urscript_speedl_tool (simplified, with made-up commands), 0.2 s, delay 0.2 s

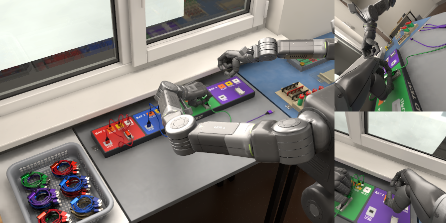R 230 1053 1415, -41 91 -10, -51 -14 85, 5, tips 18 32 107, 18 62 108, 7 43 75, -10 40 66, -22 39 60. L 143 1120 1309, 26 90 36, -79 41 -46, 0, tips 17 -41 103, 22 -51 105, 7 -45 60, -10 -44 54, -22 -43 49. Base. Camera 1160, 0 67 75, 100 0 0

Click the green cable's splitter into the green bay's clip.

right: speedl(in_tool([0.000, 0.000, 0.000, 0.00, 0.00, 0.00]), a=5)
right: rq_move(242)
right: set_thumb([0.000, 0.000, 0.000])
right: set_index([0.000, 0.000, 0.000])
right: set_middle([0.000, 0.000, 0.000])
right: set_ring([0.000, 0.000, 0.000])
right: set_little([0.000, 0.000, 0.000])
left: speedl(in_tool([0.000, 0.000, 0.000, 0.00, 0.00, 0.00]), a=5)
left: rq_move(255)
left: set_thumb([0.014, -0.082, -0.051])
left: set_index([0.016, 0.072, -0.054])
left: set_middle([-0.005, 0.000, 0.006])
left: set_ring([0.000, 0.005, 0.010])
left: set_little([0.003, 0.001, 0.011])
set_base([0.000, 0.000, 0.00])
